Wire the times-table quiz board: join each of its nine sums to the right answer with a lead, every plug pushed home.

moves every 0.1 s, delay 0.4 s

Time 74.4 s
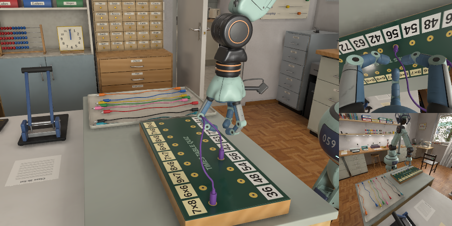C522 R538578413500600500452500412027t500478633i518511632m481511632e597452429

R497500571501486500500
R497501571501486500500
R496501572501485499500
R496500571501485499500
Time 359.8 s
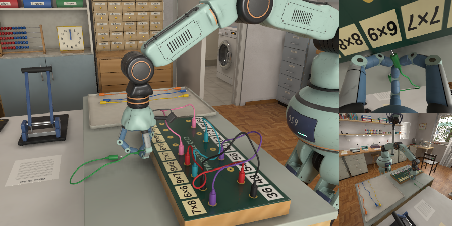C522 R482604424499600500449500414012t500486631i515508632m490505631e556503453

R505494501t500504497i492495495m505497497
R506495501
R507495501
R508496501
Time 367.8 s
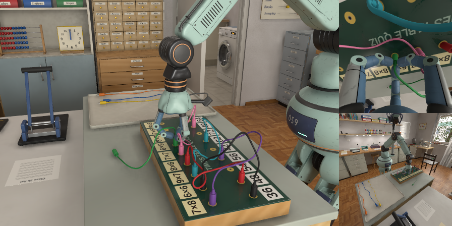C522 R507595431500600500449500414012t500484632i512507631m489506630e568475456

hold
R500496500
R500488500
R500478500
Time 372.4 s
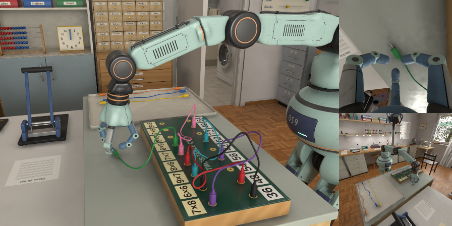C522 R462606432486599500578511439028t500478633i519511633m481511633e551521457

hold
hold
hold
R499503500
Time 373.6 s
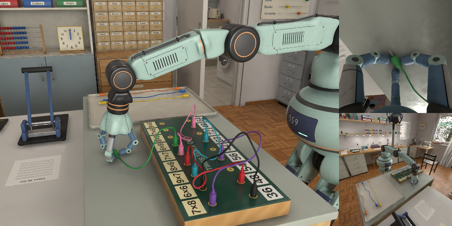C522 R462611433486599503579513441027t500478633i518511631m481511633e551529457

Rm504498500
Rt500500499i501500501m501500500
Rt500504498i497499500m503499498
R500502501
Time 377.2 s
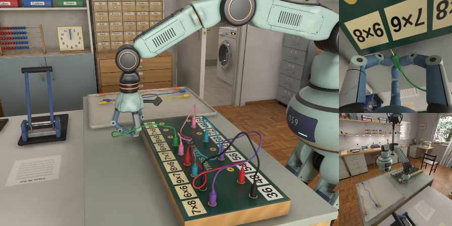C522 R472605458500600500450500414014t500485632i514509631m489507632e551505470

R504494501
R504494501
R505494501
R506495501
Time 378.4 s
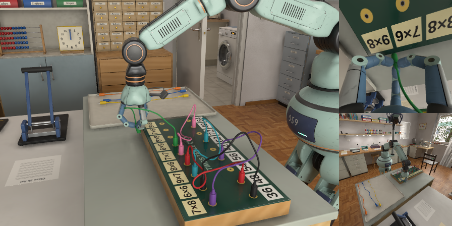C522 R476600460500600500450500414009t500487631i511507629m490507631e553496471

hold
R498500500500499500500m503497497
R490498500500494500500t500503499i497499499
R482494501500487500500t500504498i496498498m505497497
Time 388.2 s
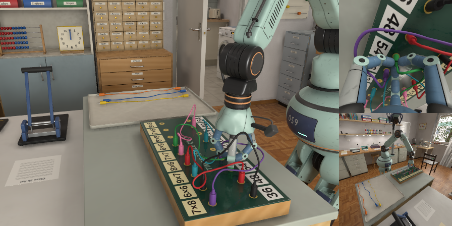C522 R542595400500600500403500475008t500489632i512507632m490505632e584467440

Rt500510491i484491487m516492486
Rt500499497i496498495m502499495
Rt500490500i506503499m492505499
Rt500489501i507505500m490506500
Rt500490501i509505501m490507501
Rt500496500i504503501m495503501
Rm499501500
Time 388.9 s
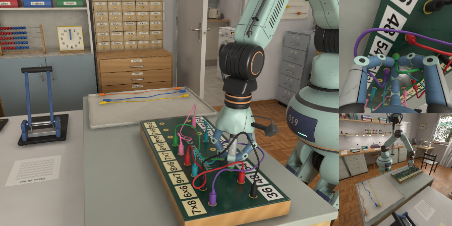C522 R542595399500600500403500475008t500489632i512507633m490505633e584467440

hold
Rt500501500
R500498500
R500492500
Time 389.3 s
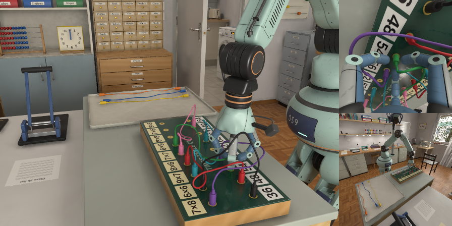C522 R542595399500600500403500475028t500478633i519511632m481511632e585467440

R500484500
R500473501
R500463501
R500456503500496500500
R499453508500491500500i500499500
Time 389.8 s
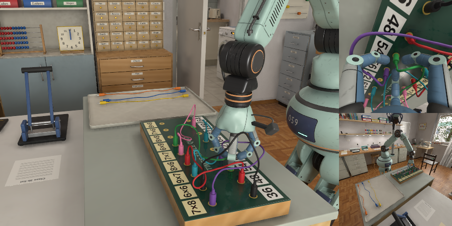C522 R542593399500600500403500475027t500479632i519511632m481511632e585466440

R497457526500485500500
R496467545500480500500
R495482560501479499500
R494495567501481499500
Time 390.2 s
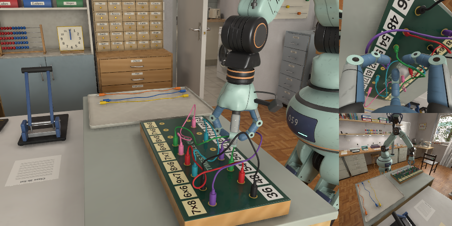C522 R542578400500600500404500473028t500479632i519512633m481511632e591458445

R493500571501481500500
R494501571501480500500
R494501571501480500500
R494501571501481500500
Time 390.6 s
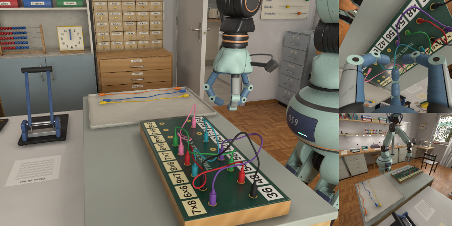C522 R540564417500600499415499448027t500479632i519511633m481511632e597448458

R494501571501481500500
R493502571502481500500
R493501572502480500500
R493501572501480500500
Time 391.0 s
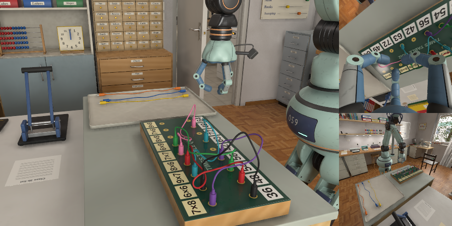C522 R538564444500600499431499428027t500479632i519511633m481511632e600444471

R493501572501481500500
R493501571502481500500
R493501572502480500500
R493501571501481500500
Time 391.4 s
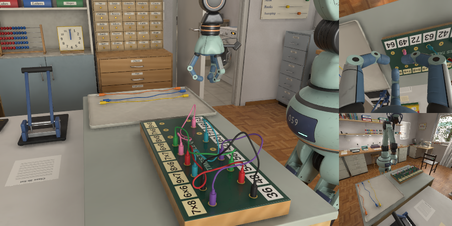C522 R534564479500600499458499409027t500479632i519511633m481511632e600443481

R493501571501481500500
R493502571501480500500
R493505570501480500500
R493511569502481500500
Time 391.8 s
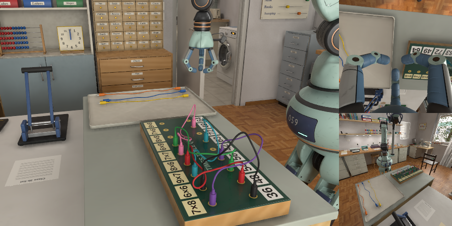C522 R531564510500600499487499401027t500479632i519511633m481511632e596445492

R494522561502484500500
R495533549501489500500
R496543536501495500500
R496548526
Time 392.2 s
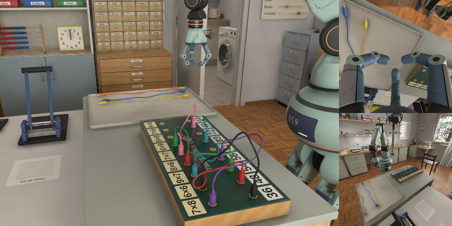C522 R528564540500600498516498401027t500479632i519511633m481511632e590451505

R497548519
R498543514
R499533509
R499521506
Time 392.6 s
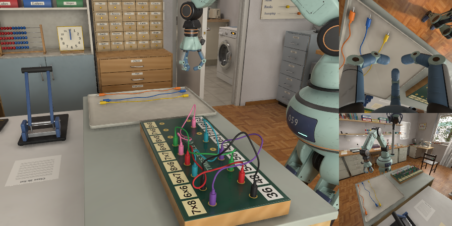C522 R526577562501600499533499406027t500479632i519511633m481511632e582463519

R500510503
R500503500
hold
hold
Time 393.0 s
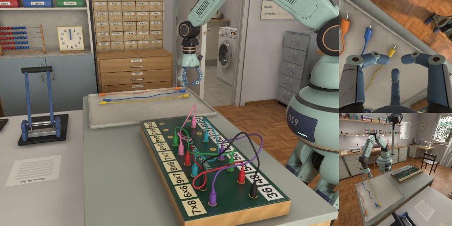C522 R525595568501600499533499406027t500479632i519511633m481511632e575475527

R497506499501499498500
R494513498501498496500
R492516497502498495500
R493517497502498496500
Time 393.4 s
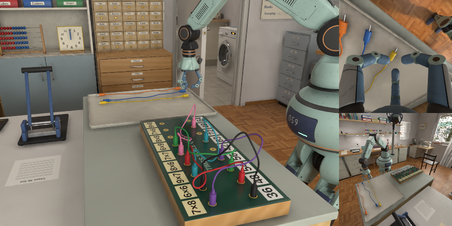C522 R525598569500600500533500406027t500479632i519511633m481511632e575476528

R496516498502499497500
R498514499501500498500
R500511500
R500507500
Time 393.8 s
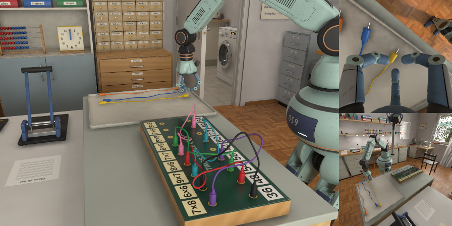C522 R523602568505600501535500406027t500479632i519511633m481511632e571481527

R500504500
hold
Rm500500501
hold
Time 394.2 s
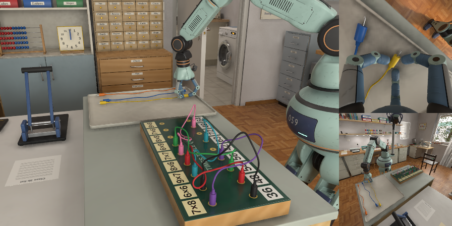C522 R522609568509600503536500407027t500479632i519511633m481511632e568486528

hold
hold
R501500501
hold
Rm499500501
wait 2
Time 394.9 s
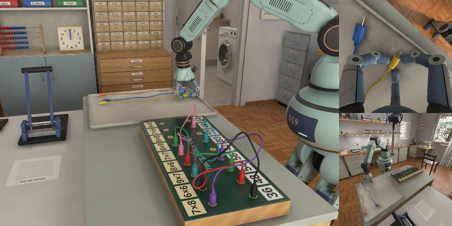C522 R522609568508600503536500407027t500479632i519511633m482511632e568487528

Rt500505500i496498500m504498500
hold
Ri495498500m504498500
Rt500499500i499500500m504498500
Rm504498500
Rt500501499i498498498m502499499
Ri497498498
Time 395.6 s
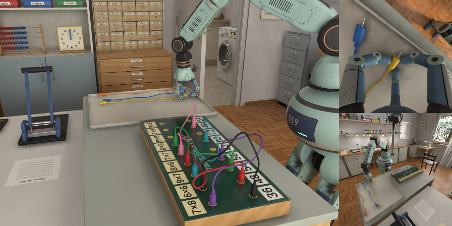C522 R522609568508600503536500407021t500482632i517510633m484509632e568487528

Rt500503499m501499498
R500499500
R500497500
R500495500
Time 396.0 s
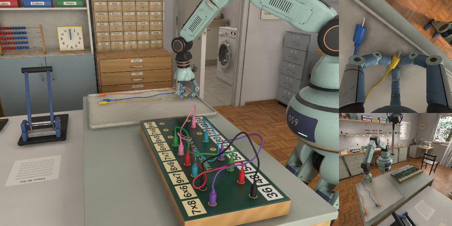C522 R522609568508600503536500407018t500481632i515509633m487508632e568487528

R500492500m501499500
R501487500500500501500
R501482500499500503500
R501480500498500505500
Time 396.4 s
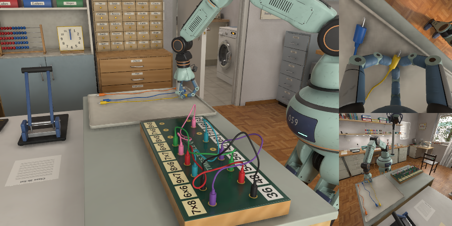C522 R522609568508600503536500407016t500483632i514508632m487508631e568486528

R501479500498499506500
R501484500498499504500
R500492500
R500498500
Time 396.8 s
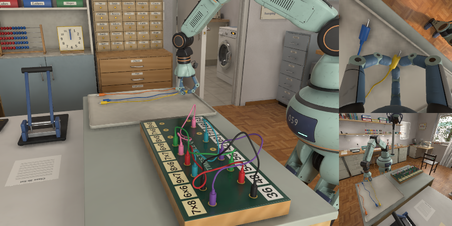C522 R522605568507600503536500407016t500483632i514508632m487508632e570482527

R500500500
hold
R498497498
R493492495500501500500
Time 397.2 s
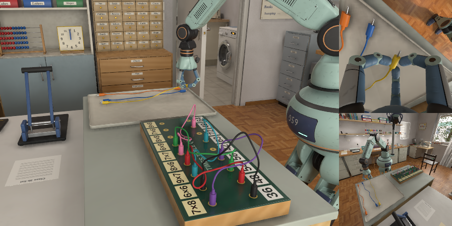C522 R522597568500600500536500407016t500483632i513508632m487508632e574477527

R486483491500502501500
R478473486500502500500
R469462481500503500500
R462454476500504500500
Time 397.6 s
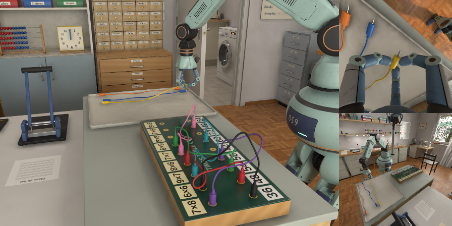C522 R521596567500600500536500407016t500483632i513508632m487508632e574477526

R459449473500504500500
R458448473500503500500
R458449474499504500500t500503499i498499500m501497499
R458449473499504500500
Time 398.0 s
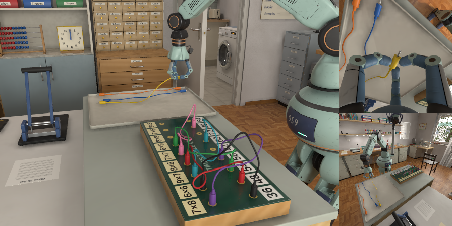C522 R510582560500600500532500405016t500483632i513508632m487508632e573474521

R458449472500504503500t500503498
R460452470502504508500t500503498i498498499m502498499
R461455464503504512500
R464461454502504514500
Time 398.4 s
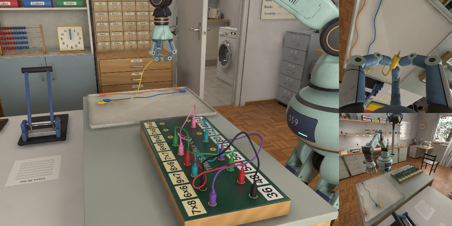C522 R492559548500600500527500404015t500483632i513508632m487508632e569473514

R468471445501504513500
R472481439499504509500
R478489434498503506500t500502499i499499500m501498499
R484494431497503505500
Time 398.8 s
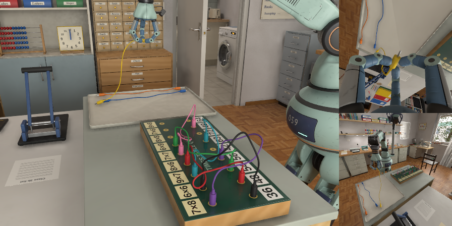C522 R476541536490599503522505402015t500483632i512508632m487508632e565476507

R493496431496503502500
R500496432495503499500i499499499
R506498434496503497500
R512500435496503495500
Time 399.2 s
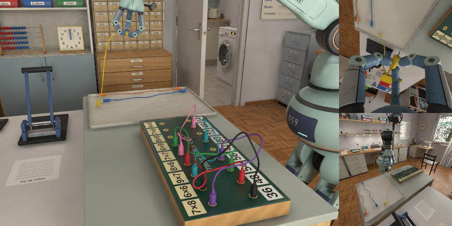C522 R463532506476597504514507401015t500483632i512508632m487508632e565473494

R515500435497503495500
R516500436497504496500
R516500435497504497500
R516500435497503498500
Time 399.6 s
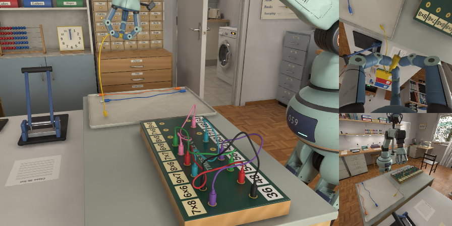C522 R464530476478598499509501400015t500483632i512509632m487508632e565471482

R515505437498503498500
R515514440498503497500
R512531454499502496500
R506550477501501493500i499498499m502498499
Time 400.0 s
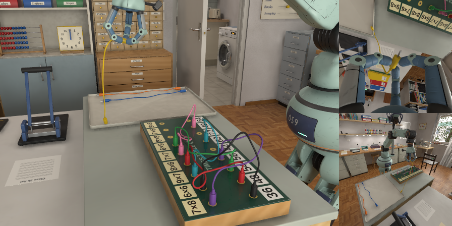C522 R472530447484599497504497400015t500483632i512509632m487508632e567471470

R502564493502500492500
R500567500502500492500m501498499
R502568501502500493500
R502568501
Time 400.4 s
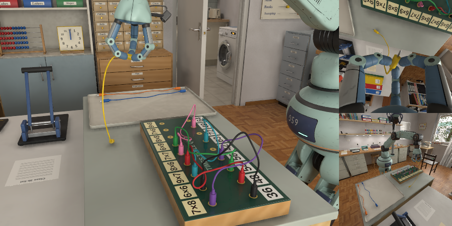C522 R478540425489599497500496400015t500483632i512509632m487508632e568474459

R502564500
R502561501
R502553501t500503499m502497499
R501543500m502497498
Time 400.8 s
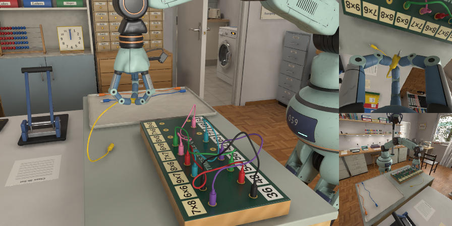C522 R479566424499600500499500400015t500483632i512508632m488508632e560489455

R500532500
R500523500m501498499
R500515500t500502498
hold
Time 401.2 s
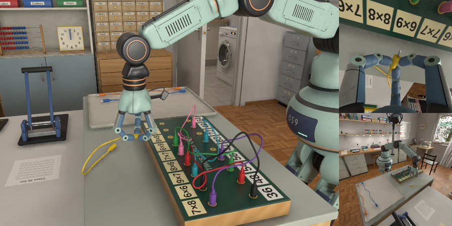C522 R480592425500600500499500400015t500483632i512508632m488508632e557499454

hold
hold
hold
R502501501t500504498i498498498m502497498
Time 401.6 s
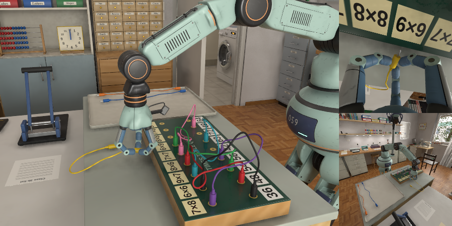C522 R481604425500600500499500400015t500483632i512508632m488508632e555505453

R505502501i497497498
R506502501t500505498m503496498
R505501501
R504498501m503496498
